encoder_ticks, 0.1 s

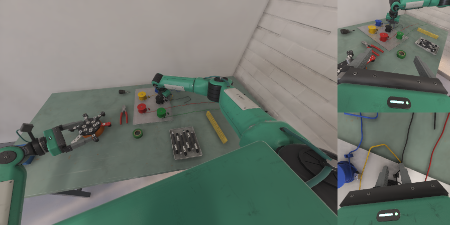R joints 74 22 -91 60 -119 83 113, 753 -241 23, 13 -33 -93, -94 -34 -1, 29. L joints 1 36 8 118 96 -69 131, 511 250 189, 39 -87 -30, -91 -41 1, 110. Torso joints 655. Base. Head -20 50. Camera 128 -25 642, 60 -22 -77, -34 -94 0
2889,2304,1011,2735,689,2997,3332,29,2061,2456,2134,3393,3146,1262,3535,110,655,0,0,2048,1823,2618

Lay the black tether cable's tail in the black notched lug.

2893,2328,1042,2754,735,3001,3306,29,2061,2456,2134,3393,3146,1262,3535,110,655,0,0,2048,1824,2618
